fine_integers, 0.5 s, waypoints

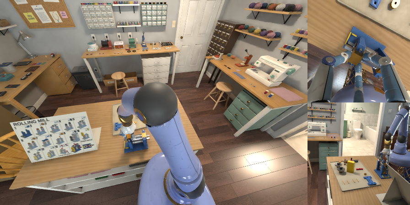R 361 236 136, -3 5 -100, 1 -100 -5, 29, tips 0 -30 150, 17 9 146, -17 9 147. Base. Camera 20 137 784, 69 -12 -72, -17 -98 0
36146,23594,13612,-30907,-183,422,2893,0,-2956,14989,1653,917,14621,-1660,910,14740,0,0,0

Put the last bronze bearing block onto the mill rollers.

36153,23610,12633,-30901,-184,423,1410,0,-2299,14807,1560,484,14500,-1574,484,14645,0,-18,0
